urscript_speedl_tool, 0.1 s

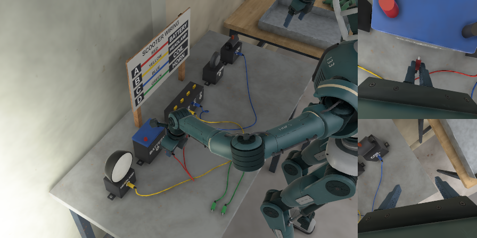R 514 911 1451, -13 98 17, 80 0 60, 88. L -36 1083 840, -18 98 10, 52 0 85, 11. Base. Camera 1133, 0 73 68, 100 0 0

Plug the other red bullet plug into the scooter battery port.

speedl(in_tool([0.000, 0.000, 0.000, 0.00, 0.00, 0.00]), a=5) # right
rq_move(50) # right
speedl(in_tool([0.024, 0.008, 0.016, 0.00, 0.00, 0.00]), a=5) # left
rq_move(254) # left
set_base([0.000, 0.000, 0.00])
